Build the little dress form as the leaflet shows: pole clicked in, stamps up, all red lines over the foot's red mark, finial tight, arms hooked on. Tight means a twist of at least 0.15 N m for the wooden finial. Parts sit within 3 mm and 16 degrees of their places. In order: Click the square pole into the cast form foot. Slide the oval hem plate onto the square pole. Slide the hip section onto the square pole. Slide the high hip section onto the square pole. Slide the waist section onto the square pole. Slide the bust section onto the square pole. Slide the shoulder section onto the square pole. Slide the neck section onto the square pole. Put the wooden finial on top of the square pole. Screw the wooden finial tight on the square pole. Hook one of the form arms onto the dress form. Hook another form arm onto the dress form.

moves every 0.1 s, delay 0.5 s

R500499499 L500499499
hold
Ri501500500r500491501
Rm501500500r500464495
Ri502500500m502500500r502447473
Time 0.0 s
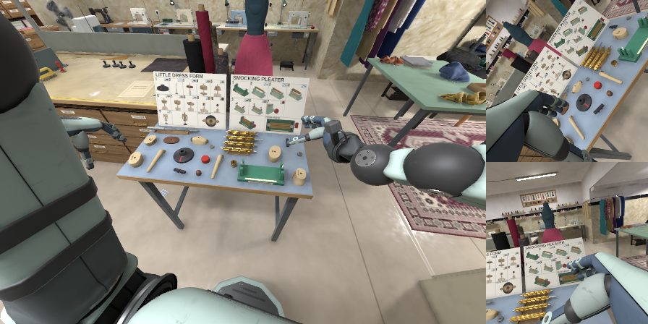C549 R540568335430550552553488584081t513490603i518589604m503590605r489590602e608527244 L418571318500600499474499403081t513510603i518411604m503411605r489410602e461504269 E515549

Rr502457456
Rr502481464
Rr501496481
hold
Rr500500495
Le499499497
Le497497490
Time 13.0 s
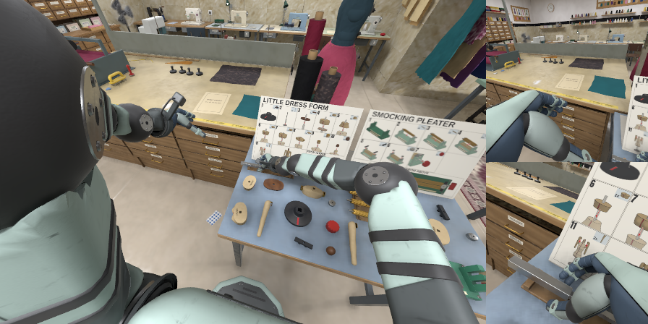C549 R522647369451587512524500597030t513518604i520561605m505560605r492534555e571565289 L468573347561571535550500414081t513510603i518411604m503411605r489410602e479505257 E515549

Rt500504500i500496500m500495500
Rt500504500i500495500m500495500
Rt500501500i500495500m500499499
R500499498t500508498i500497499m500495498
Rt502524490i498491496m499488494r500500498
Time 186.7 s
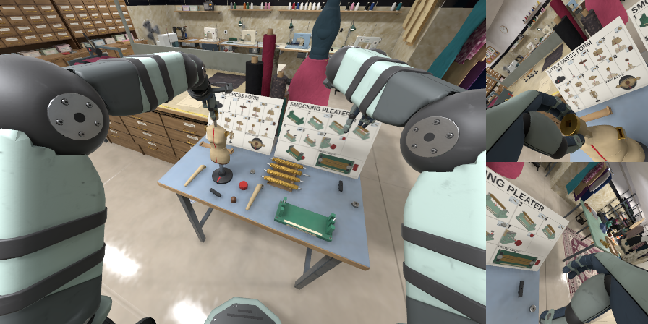C545 R590568357502600498590499544061t512502604i520575605m506576605r491534555e558523279 L477571378509599505510504401022t512478604i520443605m505443605r491464547e458517279 E505544

L500504498
hold
hold
hold
L499503499
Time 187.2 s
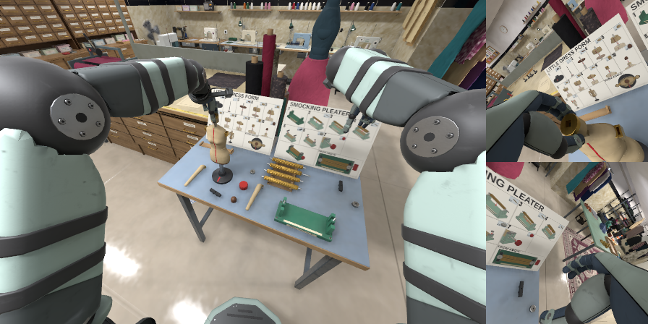C545 R590568357502600498590499544061t512502604i520575605m506576605r491534555e558523279 L477574378509599505510504401022t512478604i520443605m505443605r491464547e458517279 E505544

L499507499
L499508498500499499500
L499506498
L499505498
L499504499
hold
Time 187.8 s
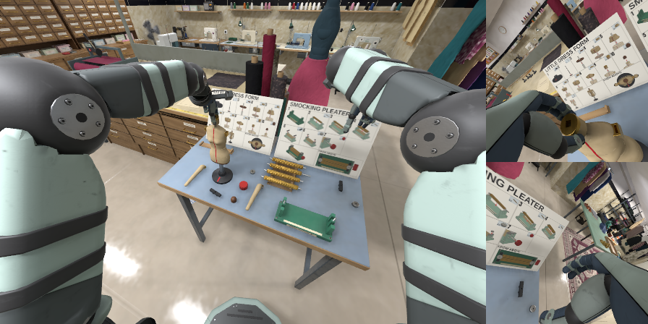C545 R590568357502600498590499544061t512502604i520575605m506576605r491534555e558523279 L477576378509599505510504401022t512478604i520443605m505443605r491464547e458518280 E505544

hold
hold
Lt502489497i499506498m500505498
Lt501496499i500502499m500502499
Lt500501500i500499500m500499500
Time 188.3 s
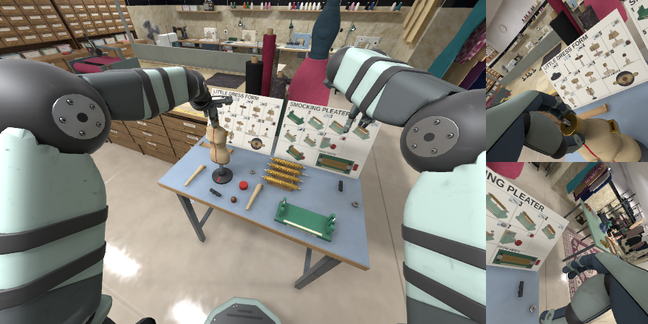C545 R590568357502600498590499544061t512502604i520575605m506576605r491534555e558523279 L477579378510599505510504401022t512477604i520443605m505443605r491464547e457518280 E505544

hold
Lt500501500i500499500m500499500
L500499498i500499500m500499500
Lt500503500i500497500m500497500
Lt500504500i500496500m500496500
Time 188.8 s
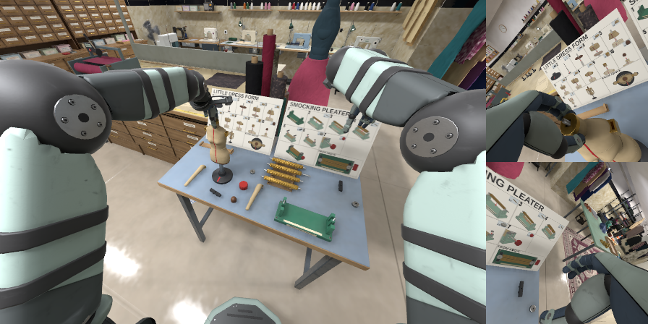C545 R590568357502600498590499544061t512502604i520575605m506576605r491534555e558523279 L476579378510599505510503401023t513478604i520442605m505443605r491464547e457518280 E505544

Lt500504500r500501501
R499500498500499500500t500503500i500499500m500498500 L498498499t500503500r500501504
R497500498500495500500t500506500i500495500m500495500 L491495498r500501504
R494501497500491500500 L483491495501500500500r500501505
R487502494500486500500t500505500i500495500m500495500 L478491487501499498500r500501504
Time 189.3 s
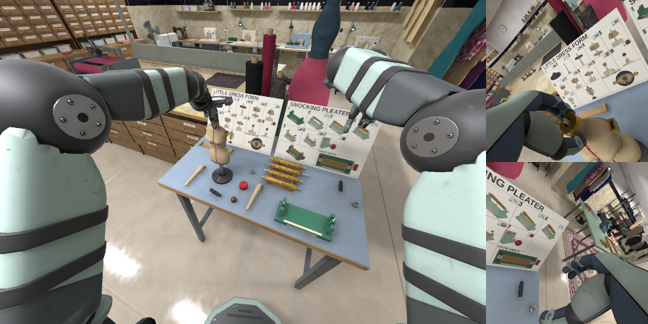C545 R590568357502600498590499544061t512502604i520575605m506576605r491534555e558523279 L476579378510599505510503401029t512481604i520439605m505440605r491464547e457518280 E505544

R479504491501482500500t500505500i500495500m500495500 L477493479502497496500m500499500r500501504
R473505490501481501500i500498500m500498500 L483499475504493492500
R471507490501481501500t501508500i500496500m500496499r500500498 L490502475505490488500
R470510491500481500500t500501500i500499500m500499500r501500500 L493501481505488486500
R468513491500481500500t500502500i500498500m500497500 L490497485505488486500
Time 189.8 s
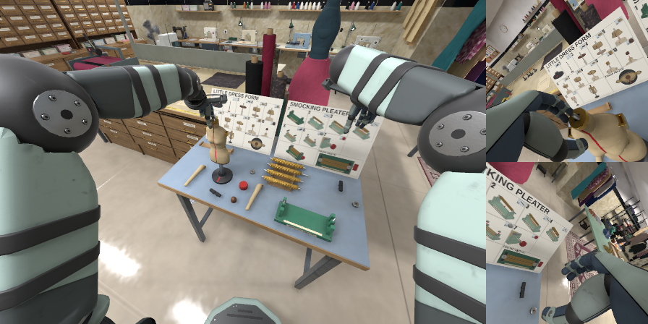C545 R587569356503600498584499554050t512508604i520570605m506571605r491534555e562519274 L471577376511599505511504401035t512484604i520437605m505437605r491466553e453516277 E505544

R467515491500481501500t500498500i500501500m499500500r500500501 L485495485505489486500
R466515490500481501500i500501500 L481495480505489486500
R465517488500481500500i500501500m500501500 L478496473505488486500
R466518488500482500500 L478497469504489487500e464500474
R472516491500485501500i500499500 L482499471503491489500e443515484
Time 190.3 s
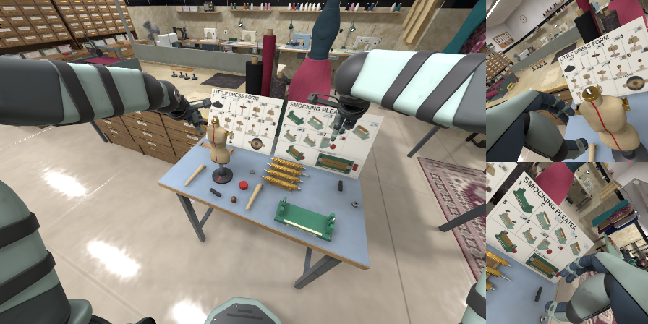C545 R574573352503600500563498578040t513514604i520566605m506567605r492534555e568514266 L466577367527595516527508404035t512484604i520437605m505436605r491466555e445510269 E505544

R479512494500489501500 L486501477502493492500e436528494
R483511496500491501500 L487502480501494494500e443533498
R483511495500491500500 L487502480501495494500e453534498
R478515492500488500500 L487501474502493493500e453540496
R471520490500485500500 L484502468503491491500e454546494
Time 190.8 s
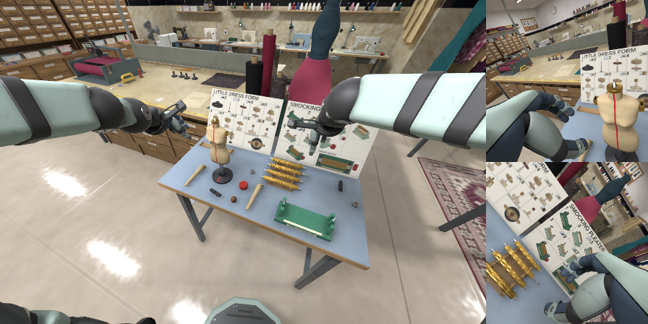C544 R555583347502600501532499595042t513512604i520567605m505567605r492534555e573512263 L456574354545583532549507413035t512484604i520437605m505436605r491466555e422510255 E505544

R466524488500482501500 L486501473503491491500e466539495
R465526489500482501500 L491501484503493493500e483522497
R466527490500482501500 L497501493501496496500e494509500
R468528491500482500500
R468528490500482500500
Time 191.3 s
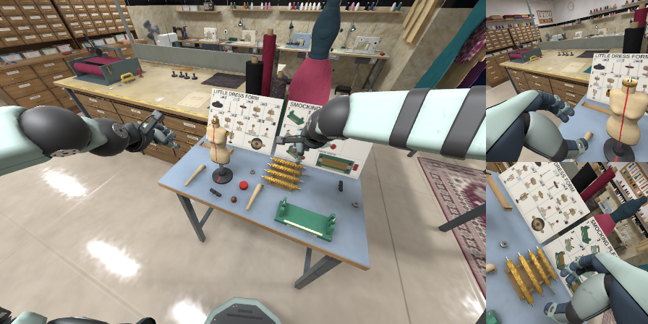C545 R546589344502600501515499599041t513512604i520566605m505567605r492534555e574513263 L450575343550577540559504419035t512484604i520437605m505436605r491466555e400525252 E505544

R467528489500482501500
R467529489500482501500
R468529490500482500500 L501499498
R469530490500481500500
R471531491500481501500
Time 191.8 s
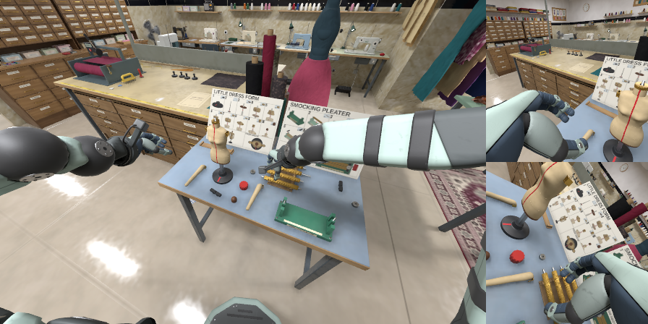C545 R526605339501600501479500598041t513512604i520566605m505567605r492534555e571518271 L446576338553571547565500424035t512484604i520437605m505436605r491466555e390537250 E505544

R473531491500482501500e493524522
R474530492500482501500
R477526492500482500500
R481522494500483500500
R487515495500486500500
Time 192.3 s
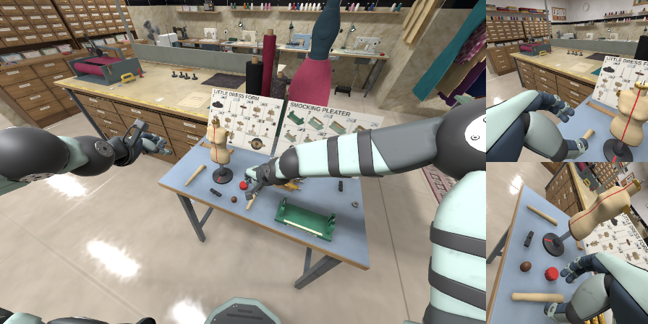C545 R510619334501600501450500587041t513512604i520566605m505567605r492534555e567524279 L446575338553571547565500424035t512484604i520437605m505436605r491466555e391537250 E505544

R493509496500489501500
R498504498500494501500
R501501499500498500500
hold
hold
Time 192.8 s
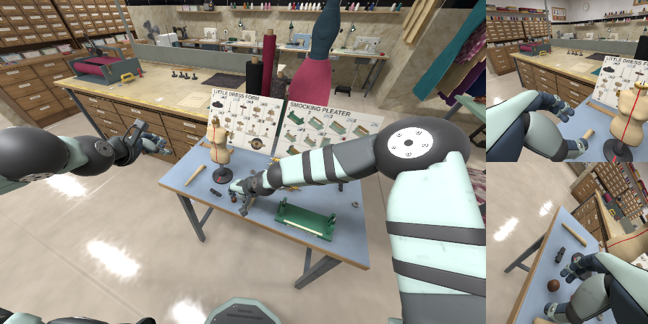C545 R498633331500600500426500567041t513512604i520566605m505567605r492534555e562535289 L446575338553571546565500424035t512484604i520437605m505436605r491466555e391537250 E505544

hold
hold
hold
R503499500 L503499498
hold
hold
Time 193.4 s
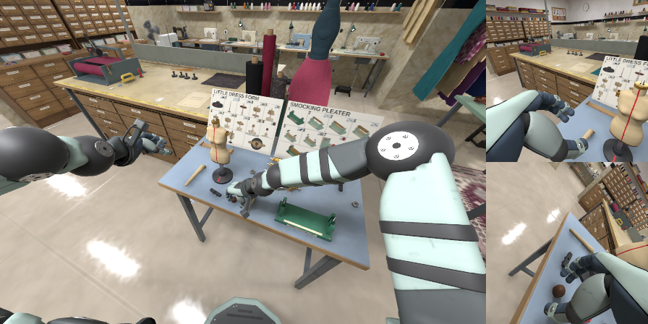C545 R497635330500600500421500561041t513512604i520566605m505567605r492534555e562538290 L446575338553571546565500424035t512484604i520437605m505436605r491466555e391537250 E505544

hold
R498505509
R495512519
R494516525
R495517525 L501500500
R497518519
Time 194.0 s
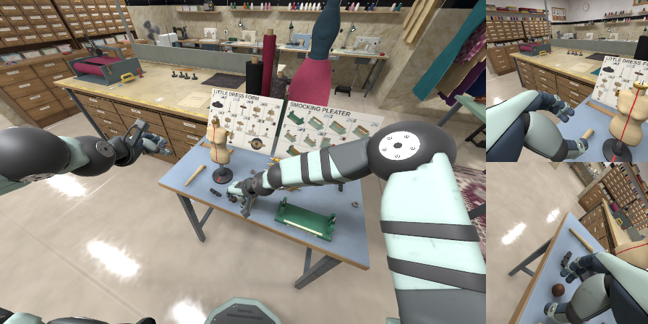C545 R497635330500600500421500561041t513512604i520566605m505567605r492534555e562538290 L447575337553571546565500424035t512484604i520437605m505436605r491466555e391536250 E505544

R498520512
R499519505
R500517501
R501514499
R501510499
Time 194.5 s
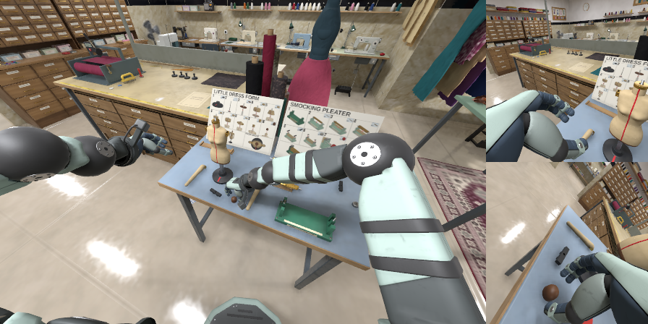C545 R494643342500600500421500561041t513512604i520566605m505567605r492534555e557547295 L447576338553571546565500424035t512484604i520437605m505436605r491466555e391536250 E505544

R501505499
hold
Ri500501500
hold
hold
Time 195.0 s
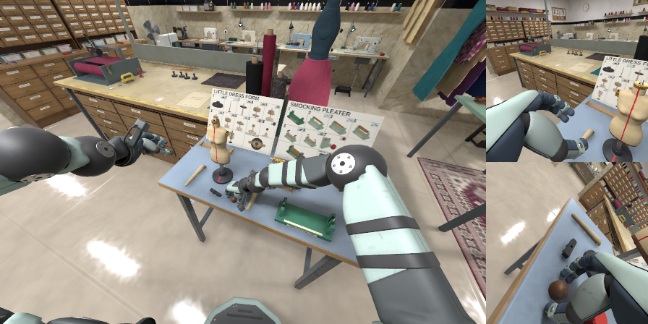C545 R494651343500600500421500561041t513512604i520566605m505567605r492534555e555554297 L447575337553571546565500424035t512484604i520437605m505436605r491466555e391536250 E505544

R501500498
R501500497
R502499496
R502498496
hold
R501499498
hold
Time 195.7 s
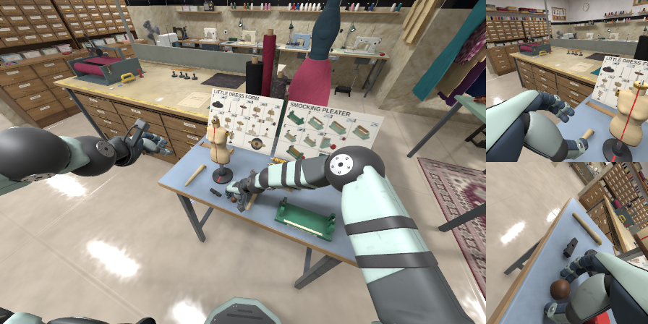C545 R493652344500600500421500561042t513512604i520567605m505567605r492534555e555554298 L447576338553571546565500424035t512484604i520437605m505436605r491466555e391536250 E505544

hold
Rt500502500i500498500m500498500
Rt500505500i500495500m500495500
Rt500508500i500492500m500492500
Rt500510500i500490500m500490500
Rt500503500i500498500m500499500
Rt501510498i499495499m500495499r500500498
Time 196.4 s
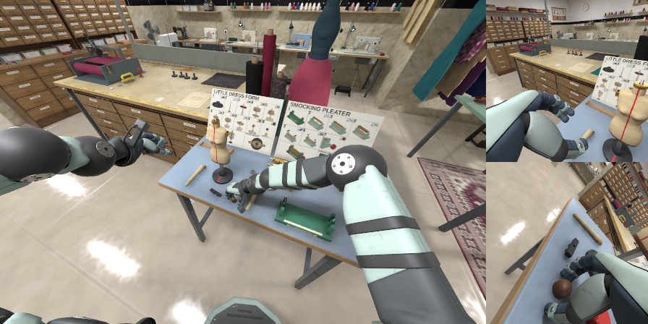C545 R494651342500600500421500561042t513512604i520567605m505567605r492534555e555554297 L447575338553571546565500424035t512484604i520437605m505436605r491466555e391536250 E505544

Rt500501500i500497500m500497500r500500501
Rt500502500m500496500r500500501
Rt500505499i500498499m500497499r500501500
R501499499t501516495i499495498m500494497r500500497
Rt502522492i499492497m499492496
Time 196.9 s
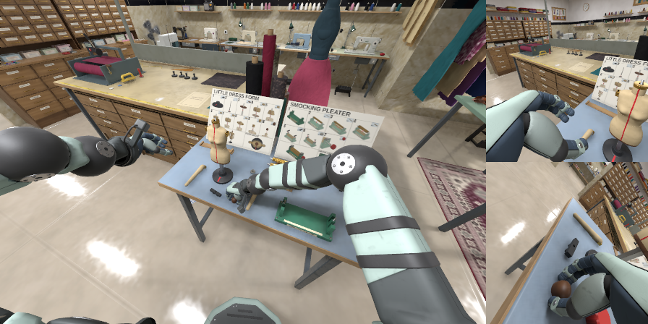C545 R494651342500600500421500561024t513521604i520558605m505558605r492534555e555554297 L447575338553571546565500424035t512484604i520437605m505436605r491466555e391536250 E505544

Rt502520493m499491496r500500498
R501497499t502519493i499490497m499489496r500500498
R501490499r500500498 L502500498498503498500e494511503
R501480498m500489496r500500498 L504502496496507497500
R503468498t500518494i499493498m501488495r500500498 L507506494494511495500e487526504
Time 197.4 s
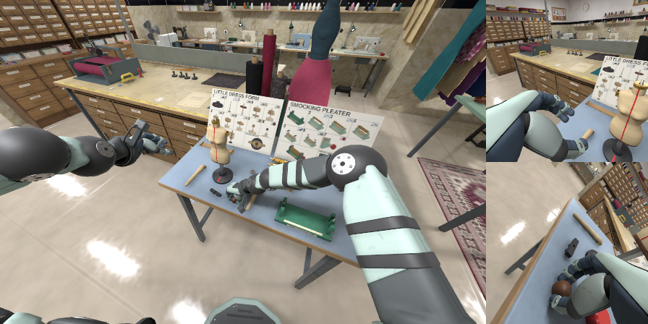C545 R494651342500600500421500561019t513524604i520555605m506556605r492534554e555554297 L447576338553571546565500424035t512484604i520437605m505436605r491466555e391536250 E505544

R506459498500499501500t500514495i499495499m501489496r500500498 L512509491493514494500e487528505
R513453496500498500500t499511497i499497500m500491497r500501498 L517512490493516493500e489528506
R517450495500497500500r500501498 L521512490494516493500e493522506
R520449495500497500500t499510497i499497499m500492497 L524512491495516492500e495520507
R521449495500496500500r500501499 L527511493495516492500e498514509
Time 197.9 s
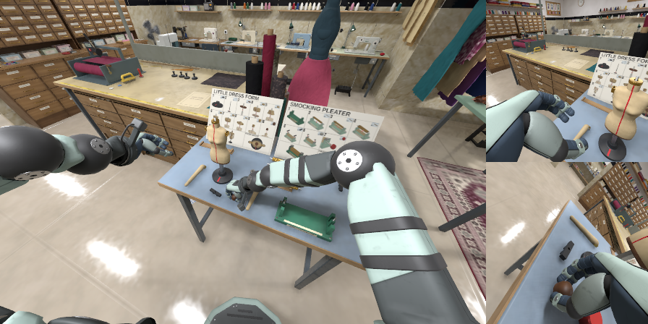C545 R494644342500600500421500561016t514526603i520553604m504557605r492534550e557548295 L449577336560570538558494419035t512484604i520437605m505436605r491466555e388543251 E505544

R521451494500496500500r500501499 L529509496496516492500
R522452494500495500500e522480479 L533508500497516492500
R523451494500495500500t499512497i499496499m500491497r500501499 L536506503498516491500
R523451494499495500500t500514496i499495499 L540505505499516491500
R523451494499495500500 L541504507501516492500
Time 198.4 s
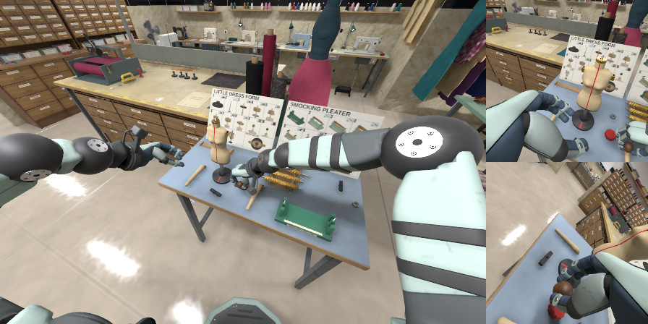C545 R502618341500600501418500557017t513526604i520553605m505557605r492535548e567531286 L460583331576564511531478408035t512484604i520437605m505436605r491466555e384554254 E505544

R524452494500495500500t500513496i499496499 L542504507502515492500
R525452494500494500500t500512496 L543504505504515493500
R525453493500494500500t500511496 L544506501505515494500
R524455493500494500500t499510497i499497499 L543511495506515495500
R523458494500493500500 L540516488508515495500
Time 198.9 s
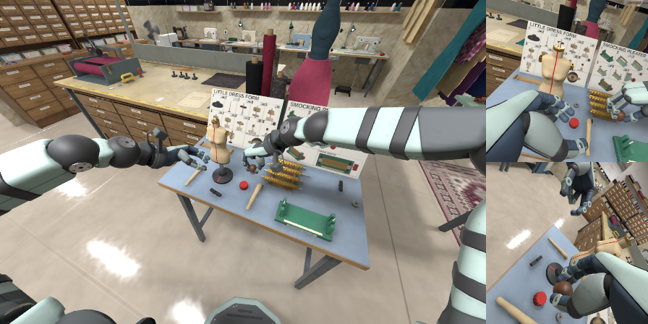C545 R512596339500600500414500550017t513526604i520553605m505557605r492536547e575523276 L477586332584553487503472404035t512484604i520437605m505436605r491466555e387552262 E505544

R519468495500493500500 L535520479509513497500
R513478496500494499500t500511497 L530523473509512498500
R506488497 L525524469509511500500
L520523470509510501500
R500500499 L514518475508508501500
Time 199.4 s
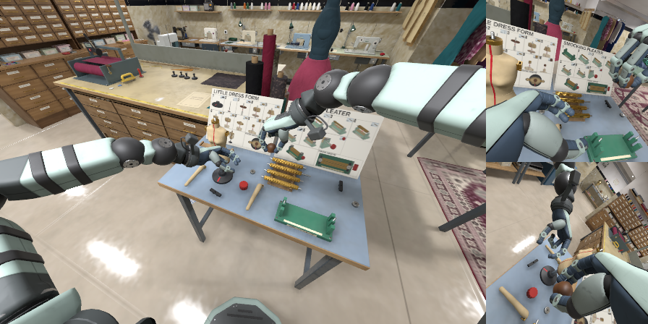C545 R525571336499600500409499541017t513526604i520553605m504557605r492536547e582516264 L499590333583546467473481406035t512484604i520437605m505436605r491466555e397550277 E505544

L509512483506506501500
L504505491
hold
L500500499501500500500
hold
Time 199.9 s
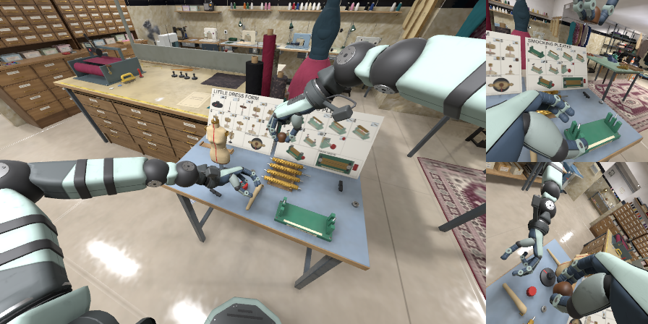C545 R529563335500600500406500534017t513525604i520553605m504557605r492536547e584515261 L512602319576551458453497412035t512484604i520437605m505436605r491466555e403554286 E505544

hold
L500499499
hold
R500499498 L499499499
L499499499
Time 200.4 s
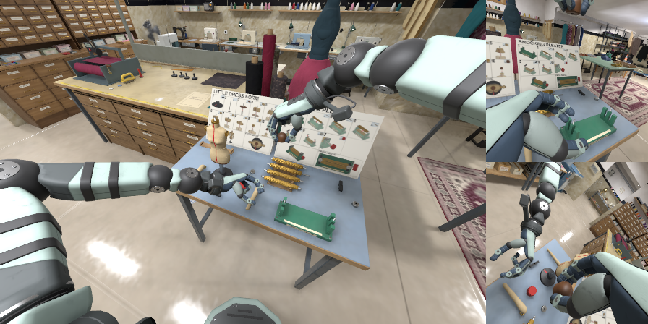C545 R529564335500600500406500534017t513525604i520553605m504557605r492536547e584515261 L514604316574553458450500413035t512484604i520437605m505436605r491466555e404555287 E505544

L499499499
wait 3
B501503500
B504512501
R499500499 B509525501
B515537502
B519547503
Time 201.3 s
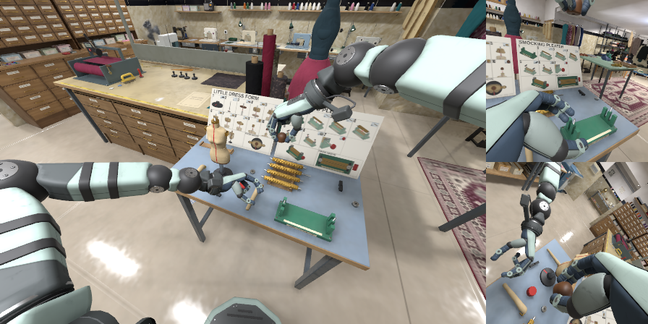C545 R529563335500600500406500534017t513525604i520553605m504557605r492536547e584515261 L513604316574553458450500413035t512484604i520437605m505436605r491466555e404555287 E505544

B521555504
B522559504
B523560504
B522557503
B520552503
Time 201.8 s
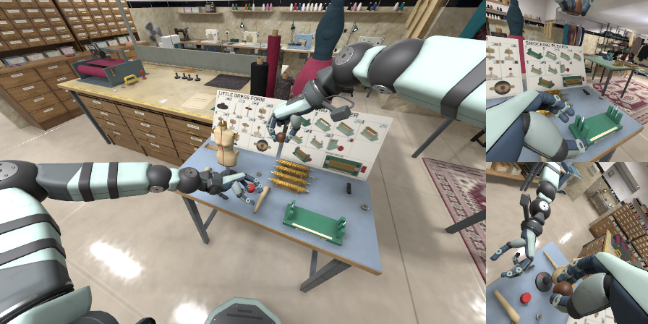C544 R528564336500600500406499534017t513525604i520553605m504557605r492536547e584516262 L512604317574553458450500413035t512484604i520437605m505436605r491466555e405555287 E505544

B516543503
B512532502
R504499497500500501500 B508520501
hold
R505499497
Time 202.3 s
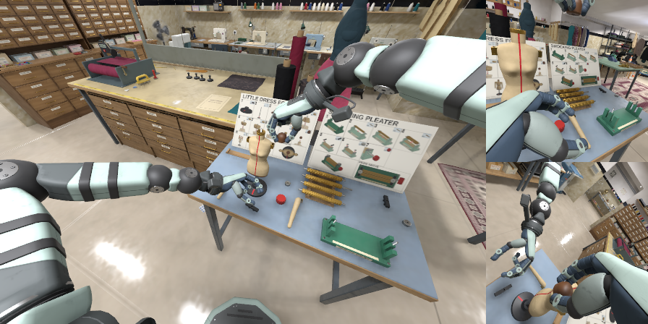C545 R529564335500600500406500534017t513525604i520553605m504557605r492536547e587515260 L513604316574553458450501413035t512484604i520437605m505436605r491466555e408555286 E505544

hold
hold
hold
hold
hold
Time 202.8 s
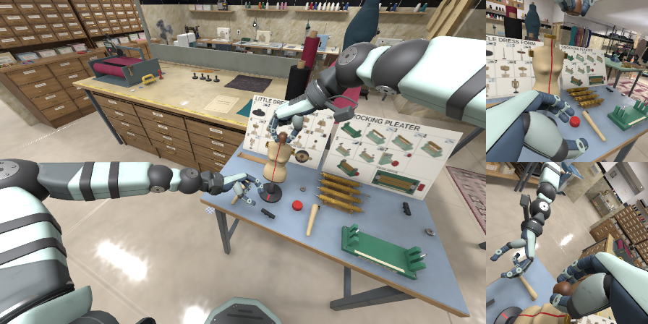C545 R530564335500600500406500535017t513525604i520553605m504557605r492536547e586515260 L514604315574553458450501413035t512484604i520437605m505436605r491466555e406555287 E505544

hold
hold
hold
R503498511 L501503509
R505496526 L501506520
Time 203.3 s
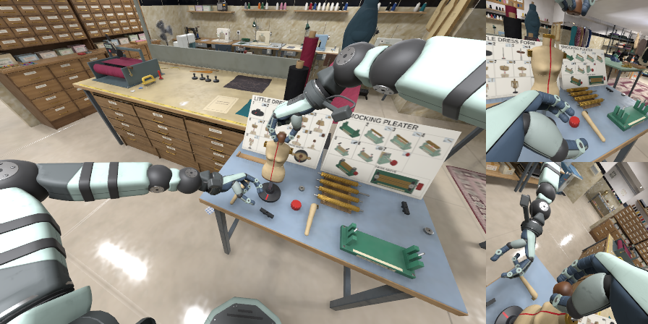C545 R529564335500600500406500534017t513525604i520553605m504557605r492536547e584515261 L513604316574553458450500413035t512484604i520437605m505436605r491466555e405555287 E505544

R508496539 L497506532501501499500
R509496542 L493502539501501498500
R507501533 L489495541
R504505519 L489489540501500499500
R503504506 L498490540
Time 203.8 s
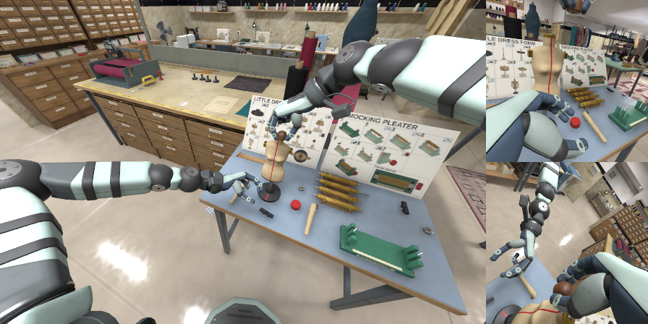C544 R530563339500600500406500535017t513525604i520553605m504557605r492536547e583516263 L513605319574553458450501413035t512484604i520437605m505436605r491466555e405555288 E505544

L509495540500500500500
L517500538499500501500
L519502534
L517502526500499502500
L512502517
